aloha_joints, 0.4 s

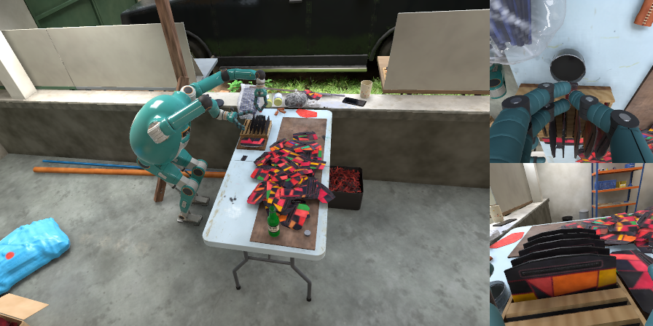R joints 152 -1 -117 92 47 -97 -127, 543 160 107, 99 -6 -13, -6 -100 -5, 126, tips 0 -94 133, 12 93 134, -12 93 135. L joints 103 81 -56 78 -70 90 24, 594 324 92, 1 -34 -94, 100 1 1, 0, tips 0 6 144, 12 -9 146, -12 -9 146. Torso joints 288. Base. Camera 1077 -1576 1312, -25 71 -66, 97 23 -11
[1.790, 1.415, -0.980, 1.359, -1.224, 1.572, 0.414, 0.00, 0.000, 0.006, 0.144, 0.012, -0.009, 0.146, -0.012, -0.009, 0.146, 2.649, -0.020, -2.049, 1.613, 0.822, -1.696, -2.215, 1.00, 0.000, -0.094, 0.133, 0.012, 0.093, 0.134, -0.012, 0.093, 0.135, 0.288, 0.000, 0.000, 0.000]

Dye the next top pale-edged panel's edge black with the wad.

[1.790, 1.413, -0.980, 1.359, -1.225, 1.572, 0.414, 0.00, 0.000, -0.017, 0.130, 0.012, 0.009, 0.137, -0.012, 0.009, 0.137, 2.653, 0.270, -1.740, 1.623, 1.206, -1.729, -2.159, 1.00, 0.000, -0.094, 0.133, 0.012, 0.093, 0.134, -0.012, 0.093, 0.134, 0.288, 0.000, 0.000, 0.000]
